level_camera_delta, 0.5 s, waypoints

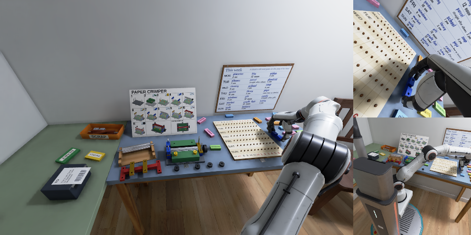R 622 539 646, 16 99 3, -18 0 98, 66, tips 22 21 176, 34 108 178, 9 109 178, -14 58 85, -30 57 77. Base. Camera 578, 0 54 84, 100 0 0

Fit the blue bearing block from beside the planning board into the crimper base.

R493407498500500500486t501516498i499492499m500492498r499501495l500501496 B500500500
